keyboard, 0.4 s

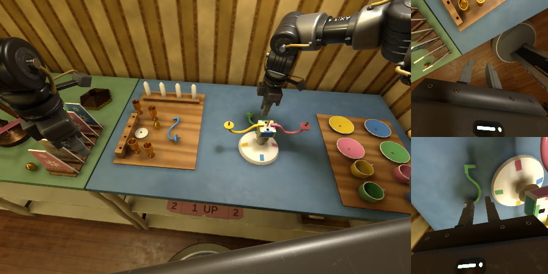R 223 518 514, 0 100 0, -8 0 -100, 26. L -289 366 245, 0 100 0, 68 0 -74, 29. Base. Camera 1378, 0 80 60, 100 0 0

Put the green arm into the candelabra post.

R> f31
